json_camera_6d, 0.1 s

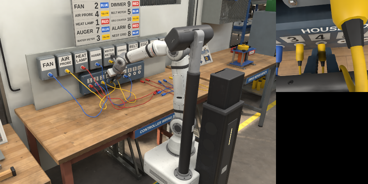R -180 -75 1586, -42 51 75, 75 -26 60, 14. Base. Camera 661, 1 -92 -40
{"arm": {"position": [-0.180, -0.075, 1.586], "rotation": [-0.505, -0.817, 0.277, 0.753, -0.260, 0.605], "gripper": 0.014}, "base": [0.000, 0.000, 0.000]}

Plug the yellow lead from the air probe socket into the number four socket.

{"arm": {"position": [-0.186, -0.077, 1.591], "rotation": [-0.501, -0.823, 0.269, 0.752, -0.261, 0.605], "gripper": 0.000}, "base": [0.000, 0.000, 0.000]}
